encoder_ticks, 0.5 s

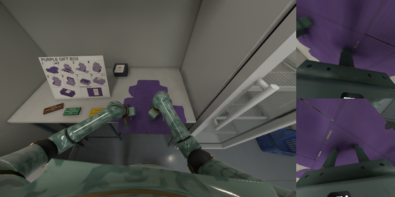R joints 23 -8 -30 84 47 -120 23, 429 -10 876, 9 11 -99, -77 64 0, 55. L joints 22 33 -48 107 47 -76 79, 438 132 878, 44 -26 -86, -4 95 -31, 0. Torso joints 435. Base. Head 5 52. Camera 112 6 1466, 62 6 -78, 9 -100 0
2308,1952,1704,3004,2578,679,2311,55,2294,2429,1499,3266,2579,1188,2948,0,435,0,0,2048,2106,2635

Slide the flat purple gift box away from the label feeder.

2291,1956,1668,3015,2590,657,2365,56,2269,2456,1497,3294,2588,1189,2950,0,434,0,0,2048,2107,2635
